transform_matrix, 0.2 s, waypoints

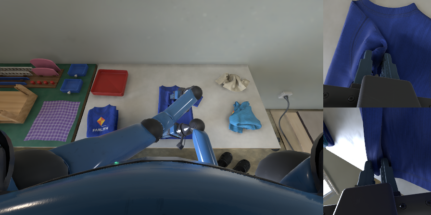R 314 -3 25, 0 74 -67, -1 -67 -74, 15. L 576 -78 26, 41 42 -81, 17 -91 -39, 20. Base. Camera 95 1 784, 47 0 -88, 1 -100 0
right matrix: 1.000 -0.010 -0.004 0.314 -0.004 -0.674 0.738 -0.003 -0.010 -0.738 -0.674 0.025; gripper: 0.015
left matrix: 0.898 0.166 0.407 0.576 -0.023 -0.907 0.421 -0.078 0.440 -0.387 -0.811 0.026; gripper: 0.020
base: 0.000 0.000 0.000

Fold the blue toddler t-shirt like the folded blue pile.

right matrix: 1.000 -0.010 -0.003 0.314 -0.004 -0.673 0.739 -0.020 -0.009 -0.739 -0.673 0.033
left matrix: 0.898 0.167 0.407 0.570 -0.021 -0.907 0.420 -0.090 0.439 -0.386 -0.811 0.036
